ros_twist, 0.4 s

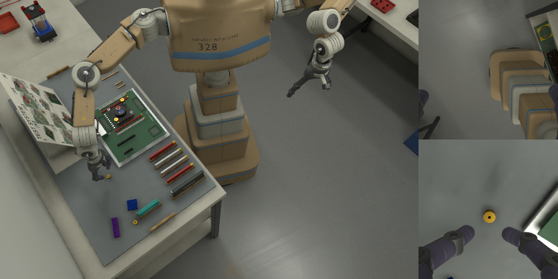R 388 -568 74, 0 0 -100, -82 58 0, 29, tips 0 -23 146, 0 23 147. L 369 254 360, 0 0 -100, 0 -100 0, 126, tips 0 75 146, 0 -74 147. Base. Camera 1016 -263 1388, -46 10 -88, 22 98 0

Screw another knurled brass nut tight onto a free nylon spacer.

right_twist: {linear: {x: -0.002, y: 0.001, z: -0.075}, angular: {x: 0.00, y: 0.00, z: 0.00}}
right_gripper: {position: 0.030}
right_thumb: {thumb_x: 0.000, thumb_y: 0.000, thumb_z: 0.000}
right_index: {index_x: 0.000, index_y: 0.000, index_z: 0.000}
left_twist: {linear: {x: 0.000, y: 0.000, z: 0.000}, angular: {x: 0.00, y: 0.00, z: 0.00}}
left_gripper: {position: 0.126}
left_thumb: {thumb_x: 0.000, thumb_y: 0.000, thumb_z: 0.000}
left_index: {index_x: 0.000, index_y: 0.000, index_z: 0.000}
cmd_vel: {linear: {x: 0.000, y: 0.000}, angular: {z: 0.000}}
